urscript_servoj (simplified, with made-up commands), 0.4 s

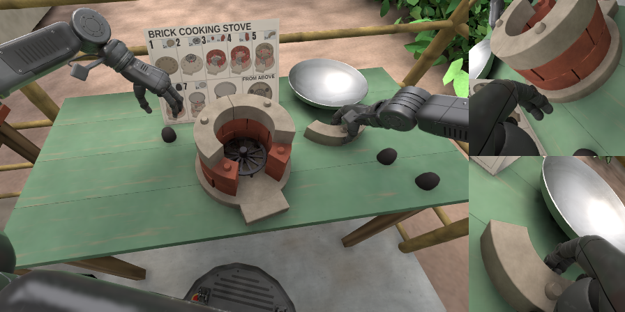R joints 100 43 -121 88 69 -32 42, 590 -216 832, 0 0 -100, 94 33 0, 44, tips 15 18 124, 24 77 125, 7 77 125, -10 40 62, -21 39 56. L joints 91 61 -89 81 124 -74 -70, 490 304 932, 0 -1 -100, -7 100 -1, 62, tips 15 -8 124, 24 -85 126, 7 -85 126, -10 -40 65, -22 -40 58. Torso joints 265. Base. Head 11 52. Camera 98 16 1343, 56 12 -82, 20 -98 -1
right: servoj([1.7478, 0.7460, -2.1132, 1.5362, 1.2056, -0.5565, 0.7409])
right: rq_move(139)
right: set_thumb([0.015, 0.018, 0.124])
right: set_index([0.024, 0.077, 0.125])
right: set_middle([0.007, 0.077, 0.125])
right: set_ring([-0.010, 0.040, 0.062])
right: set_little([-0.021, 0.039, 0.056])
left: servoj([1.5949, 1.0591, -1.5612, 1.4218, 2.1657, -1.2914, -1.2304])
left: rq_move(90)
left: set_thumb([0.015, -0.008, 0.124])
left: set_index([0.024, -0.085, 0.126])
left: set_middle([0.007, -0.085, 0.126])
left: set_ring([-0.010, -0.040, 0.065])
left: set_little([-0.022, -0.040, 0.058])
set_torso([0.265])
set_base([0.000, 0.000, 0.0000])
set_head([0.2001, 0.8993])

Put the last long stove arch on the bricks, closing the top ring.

right: servoj([1.8461, 0.7824, -2.0787, 1.5977, 1.3007, -0.6511, 0.6762])
right: rq_move(179)
right: set_thumb([0.018, 0.055, 0.112])
right: set_index([0.022, 0.058, 0.121])
right: set_middle([0.005, 0.058, 0.119])
right: set_ring([-0.010, 0.040, 0.058])
right: set_little([-0.021, 0.039, 0.053])
left: servoj([1.4932, 1.0499, -1.5572, 1.3505, 2.1516, -1.2406, -1.3328])
left: rq_move(89)
left: set_ring([-0.010, -0.040, 0.066])
left: set_little([-0.021, -0.039, 0.060])
set_base([0.000, 0.000, 0.0002])
